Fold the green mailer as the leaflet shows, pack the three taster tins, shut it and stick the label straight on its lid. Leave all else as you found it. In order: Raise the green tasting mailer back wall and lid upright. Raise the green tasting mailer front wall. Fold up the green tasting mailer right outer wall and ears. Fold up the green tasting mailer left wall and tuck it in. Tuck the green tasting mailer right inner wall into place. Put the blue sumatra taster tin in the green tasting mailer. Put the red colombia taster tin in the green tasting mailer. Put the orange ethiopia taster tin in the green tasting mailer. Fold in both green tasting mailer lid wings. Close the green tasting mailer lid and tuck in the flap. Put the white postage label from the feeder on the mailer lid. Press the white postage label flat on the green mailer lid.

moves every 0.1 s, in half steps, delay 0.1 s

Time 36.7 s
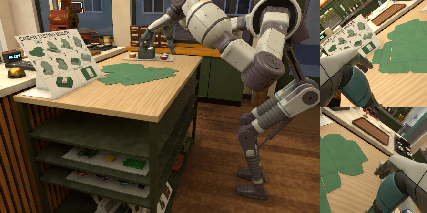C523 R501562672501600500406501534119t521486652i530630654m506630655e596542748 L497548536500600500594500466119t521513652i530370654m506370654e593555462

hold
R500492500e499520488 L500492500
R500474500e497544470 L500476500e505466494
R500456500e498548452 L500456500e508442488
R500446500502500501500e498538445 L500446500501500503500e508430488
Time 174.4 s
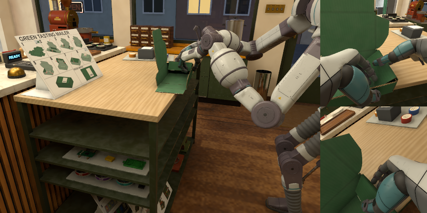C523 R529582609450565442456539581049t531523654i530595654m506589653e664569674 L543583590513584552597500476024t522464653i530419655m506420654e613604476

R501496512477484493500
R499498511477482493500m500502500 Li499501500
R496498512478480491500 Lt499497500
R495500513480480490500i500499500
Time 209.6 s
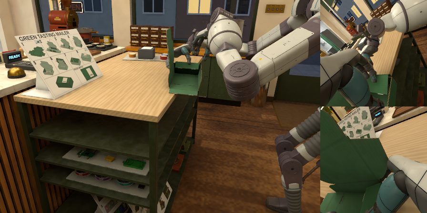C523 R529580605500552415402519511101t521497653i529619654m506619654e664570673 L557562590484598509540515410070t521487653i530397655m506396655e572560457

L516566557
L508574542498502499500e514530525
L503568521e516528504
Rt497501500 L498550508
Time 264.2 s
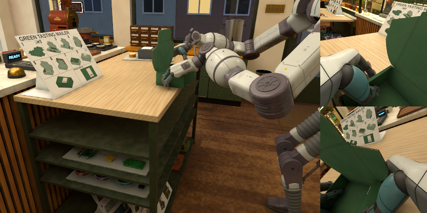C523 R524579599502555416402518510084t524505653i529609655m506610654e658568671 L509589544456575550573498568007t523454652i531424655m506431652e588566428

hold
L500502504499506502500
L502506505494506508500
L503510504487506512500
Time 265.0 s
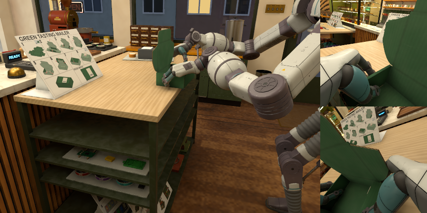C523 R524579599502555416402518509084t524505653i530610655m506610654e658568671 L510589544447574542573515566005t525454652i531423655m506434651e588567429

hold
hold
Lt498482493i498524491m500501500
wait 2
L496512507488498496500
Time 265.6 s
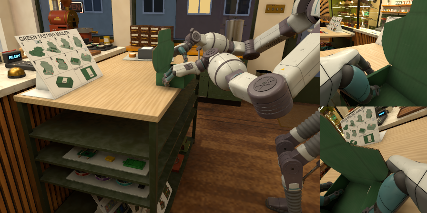C523 R524579599502555416402518509084t524505653i530610655m506610654e658568671 L510589544445573540573518566004t525454652i529424655m506434651e588566429

L495514513479494492500
L495516515473490491500
L493518514473490491500
Ri500498500m500499501 L494520512481492493500t497483494m500501499
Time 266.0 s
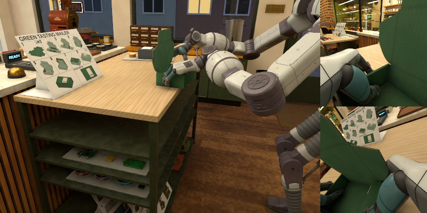C523 R524579599502555416402517509084t523506653i530610655m506610654e657568671 L510589544446580527570524567004t525453651i529424655m506434651e585567436

Lt500480492i500520492
hold
Rm499499500
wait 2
Ri500497500
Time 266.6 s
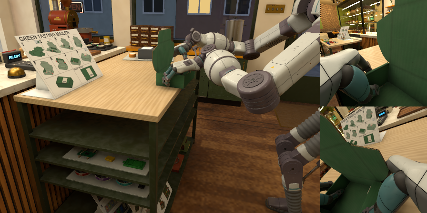C523 R524578599501555416402517510083t523506653i530610654m505610655e658568671 L510590544446582522568527568003t525451651i529422655m506433651e582567441

hold
Rm500499500
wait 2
Rm501499499 Lt499491497i500511497m500501500
Rt477512498 Lt500499500i500501500m500501500
Lt500501500i500499500m500499500
Rm500499500
Lt499501500m500498500
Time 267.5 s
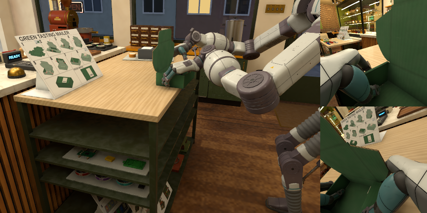C523 R524578599502555416402517509083t524506654i530609654m506610654e658568671 L510591545447582521568527568006t526452651i529420655m506432651e582567441

Lt499502500i500500499
L496508503m500497501
L499504502t499503500
Ri500499500m500500501 Lt499503500e497494496
L499504502i500501500m500498501
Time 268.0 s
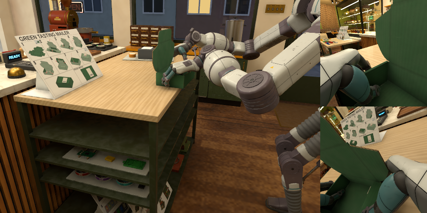C523 R524579599502555416402518509083t524506654i530609654m506609654e657568671 L510591545447582521569526568009t526453650i529418655m506430651e582567441

Rt478512496 Lt499503501
Lt495509503i501501500m500494503
Lt496505502i501503499m500496502
L497504501t497502501i500505499m500499501
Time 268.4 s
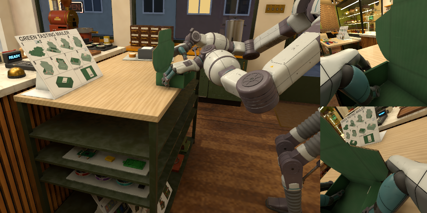C523 R524579599502555416402517509084t524505653i530609654m506610655e658568671 L510590545447582522569526568012t525455651i529418655m506427652e582566441

Rm500500499 Li500504499m500501500
Ri500500501
Rt478513498 L498502504t497502501
L497498505
Ri500499500 L497494505t497505501i500501499m500497500
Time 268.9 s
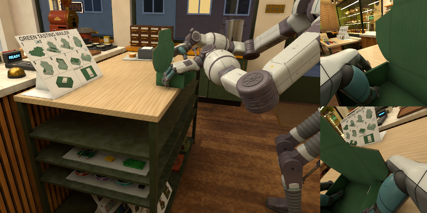C523 R524579599502555416402517510084t524505653i530610655m506610654e658568671 L510590545448582522569526568013t524456652i530419655m506426654e582566440

L498492504t498511502i500497500m500492501
Lt498514502i500495500m500488501
Ri500500499 L496492503500502500500t499513501i500496500
Rt478513497 L494462504499508497500t500507500i500497500
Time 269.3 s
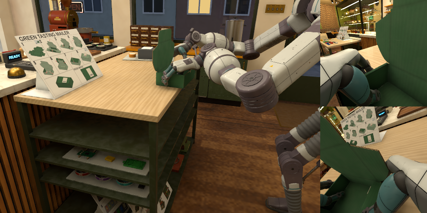C523 R524579599502555416402517509084t524505653i530610655m506610654e658568671 L510588545448582522569526567031t521467653i530415655m506416655e581566441

L489428504498514495500i500499500e479460485
L487420503496520491500e476448477
L489438504495526488500e483452471
L489456504496530487500e490458466
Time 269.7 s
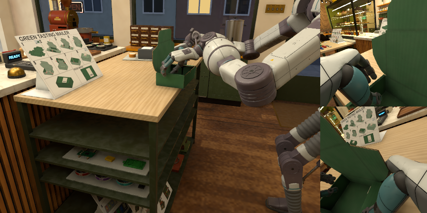C523 R524579599502555416402517509084t524506653i530610654m506610654e658568671 L509575546454585525577524559038t522471653i530413655m506413655e578560438

L487466503496532485500
L485478495496534485500
L483488489496534485500
L481502479496532485500
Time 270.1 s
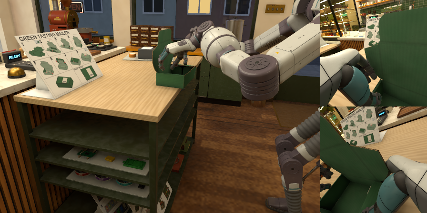C523 R524579599502555416402517509084t524506653i530610654m506610654e658568671 L508569546469590531590518539038t522471653i530413655m506413655e577552431

Ri500499501 L481508475496530487500
L487518482498520490500
L492522494
L496522500e505500494
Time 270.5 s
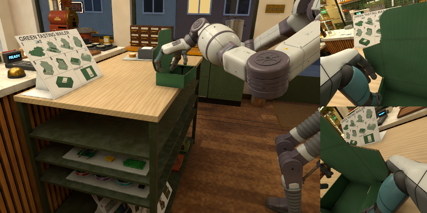C523 R524579599502555416402517509084t524506653i530610655m506610654e658568671 L507570542481592533597511523038t522471653i530413655m506413655e579547423

L496512500500500500500
hold
Rt478514498
hold
Ri500499499
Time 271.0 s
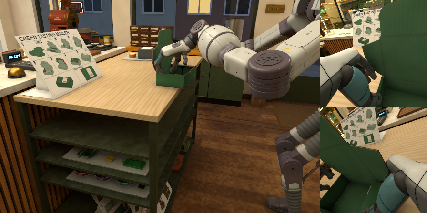C523 R524579599502555416402517510084t524506653i530610655m506610654e658568671 L507572542481592533597511523038t522471653i530413655m506413655e580547422

hold
L495504502
hold
Rt477513497
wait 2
Rt477512497i500499501 L490504497
L487504495
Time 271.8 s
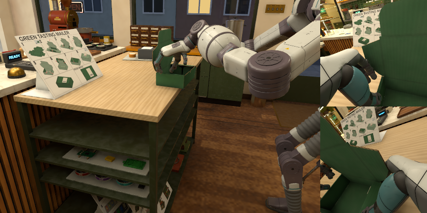C523 R524579599502555416402518509083t524506654i530610654m506610654e658568671 L506572542481592533597511523038t522471653i530413655m506413655e580547422

L489512495
L496522500
L497528501
L496534503t499500500
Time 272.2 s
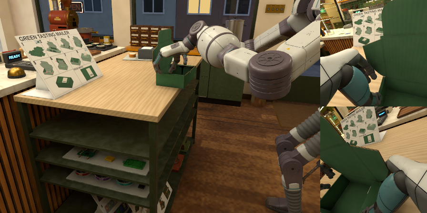C523 R524578599502555416402517510083t523506654i530610655m506610654e658568671 L505572541481592534597511523037t523471653i530413655m506413655e580547422

L495534502
Rt478510497m500499501 Lt497502501
Lt496503501
Rt478509496 L491532504t495503501
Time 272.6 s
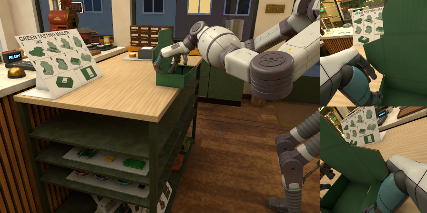C523 R524578599501555416402517510083t523507654i530610655m506610655e658568671 L506573541482592534597510523035t524469652i530413655m506413655e581547421

Lt494503501
Lt494504501
Rt478509497i500497499 Lt493504501
hold
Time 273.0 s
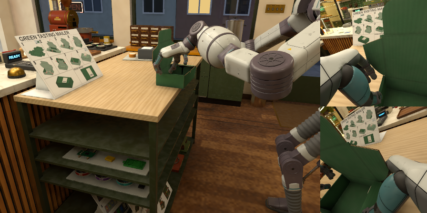C523 R524578599501555416402517510084t523506653i530610655m506610655e658568671 L506573541483592534597510523035t524469653i530413655m506413655e581547421

Lt492505501
R494524499t478509498 L492532503
R493516501m499499499 L492530503t492505501
R490508502 L492528503t492506501
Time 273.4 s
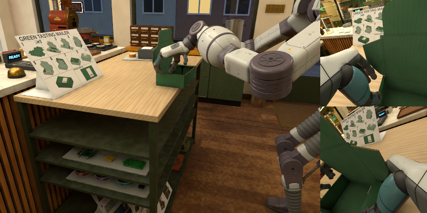C523 R524578599501555416402517510083t523506653i530609654m506610655e658568671 L506573541483592534597510523036t523469653i530413655m506413655e581547421

R487498503i500498501 L494528504t491506501
R487498509500506504500t482507498i500501501m500502500
R491504513496518498500t486506498i500503500m501503500 L496528503
R496512516494526495500i500504500
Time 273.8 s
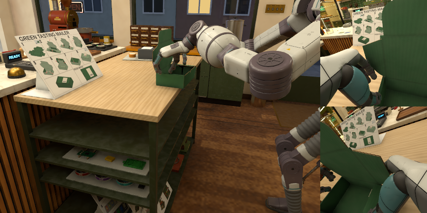C523 R523576600499555416402517513082t511507652i530609655m505610654e657567671 L505572541482592534597510523037t521470654i530413655m506413655e580547422

R498514517493530492500t493504499
R499514515494530490500t495503499 Lt493506500
R499514515492532489500t501502500
R500512513492532489500t504501501
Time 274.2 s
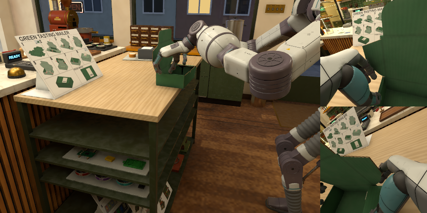C523 R523577603485551415409526531084t507507652i530612655m506612654e662568673 L505572541482592534597510523037t521470653i530413655m506413655e580547422

R503512513492532489500t507501501 Lt493506500
R504508511492532489500t505501501 L497528501
R506508510492532489500t509497501
R506508510492532489500t508494501i500502500m500503501e515512496
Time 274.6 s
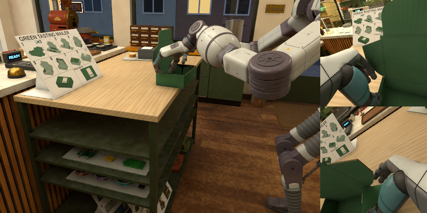C523 R523578605471548417420535549084t514508653i530612655m506612654e667570673 L505572541482592534597510523037t521471653i530413655m506413655e580547422

R504508509494530490500t506494500
R504508509496530491500i500502500m500502500
R505508507495530493500 Lt494506501
R505508507495530493500
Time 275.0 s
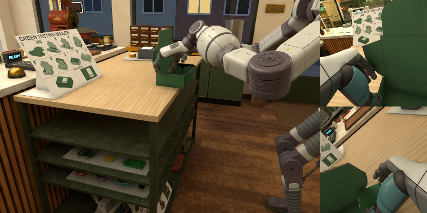C523 R525579608456547423435542563092t521502653i530614655m506615655e669573672 L505572541482592534597510523038t521471653i530413655m506413655e580547422

R505508507495530493500
R515506501494528490500t501503500i500497500m500497500
R532508489493522487500t501505500i500498500m500498500
R540506482492516485500t500502500i500499500e509510496 Lt494506500
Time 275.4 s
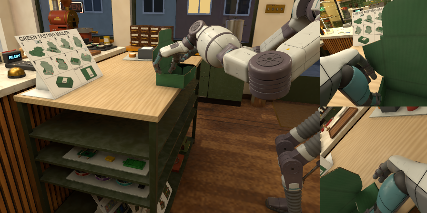C523 R527579609444547432451548573090t521503653i530613655m506613654e671578668 L505572541482592534597510523037t521471654i530413655m506413655e580547422

R537506480492512485500t500503500i500497500m500497500e507504499
R525506486493506487500t500505500m500498500
Rt500513500i500492500m500496500
Rt500501500i500498500m500498500
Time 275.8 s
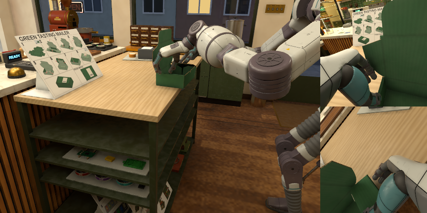C523 R535580606443548433461556573082t521508653i530610655m506611654e673580667 L505572541482592534597510523038t521471653i530413655m506413655e580547422

hold
Lt495506501
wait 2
R496504500
R494506499
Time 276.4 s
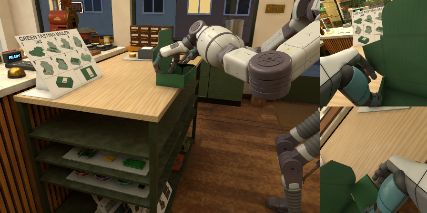C523 R535580606443548433461556573080t521508653i530608655m506609654e673580667 L505572541482592534597510523038t521471653i530413655m506413655e580547422

hold
hold
hold
R493502496496498496500t500502500i500498500m500498500
R492500489492496494500t500503500m500499500
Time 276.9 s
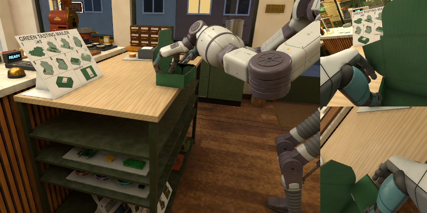C523 R534580606444548433461556573080t521508653i530608655m506609654e673580667 L505572541482592534597510523038t521471653i530413655m506413655e580547422

R489494486496498496500t501512500i500493500m500496500
R491492482505500498500t500502500i500499500m500497500
R488492478513504502500t500503500i500501500m500495500 Lt494505500
R486494475514506503500t500501500m500495500
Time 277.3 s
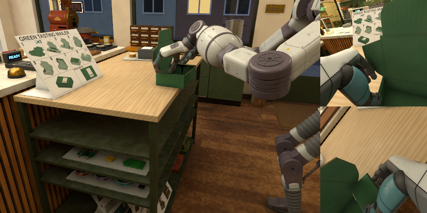C523 R533579602445549432462557572070t522515653i530605655m506605654e669580666 L505572541482592534597510523038t521471653i530413655m506413655e580547422

R484500474514510503500t500503500m500495500
R485504477517512502500t500503500i500497500m499500500
R488508480522510505500t500504500i500495500m500501500
R491508487524506505500t500505500i500494500m500499500e478498491
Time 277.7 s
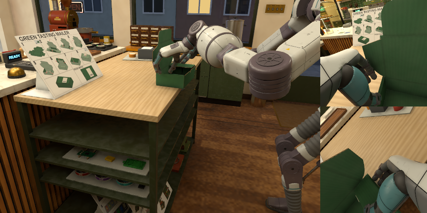C523 R531578598440555442466548581067t522517653i530606655m506601654e663582662 L505572541482592534597510523038t521471653i530413655m506413655e580547422

R494506490516502504500i500495500
Rt500504500i500495500m500497500
R496504498t500503500i500495500m500497500
Rt500503500i500495500m500497500
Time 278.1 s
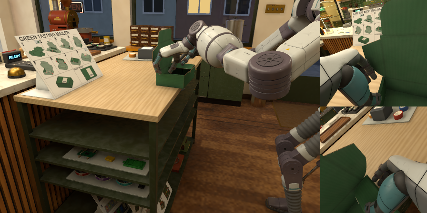C523 R530579597437559449466539586058t522522653i529602655m506600654e660581661 L505572541482592534597510523037t521471653i530413655m506413655e580547422

Rt500496500m500499500
hold
Ri501497500
R496504500503500499500i501496500 Lt495505501
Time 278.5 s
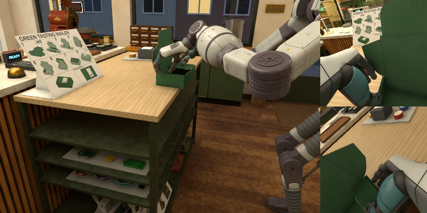C523 R530579597438559449466539586059t522519653i530600655m506598654e661581661 L505572541482592534597510523037t521471653i530413655m506413655e580547422

R495508497513504500500i500496500
R492510494522508500500t500501500i500499500m500498500
R492514489525518499500t500503500i500498500m500499500
R495514488522526496500t500506500i500497500m500498500
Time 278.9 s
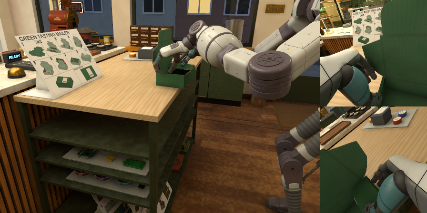C523 R530580597436563457469530590058t522519653i530598655m506597654e658582659 L505572541482592534597510523037t521471653i530413655m506413655e580547422

R495518488519526494500
R493518492517524493500t500505500i500496500m500498500e457502465
R493522496515522492500t500504499i500495499m500497499
R495520497513518491500t500504499
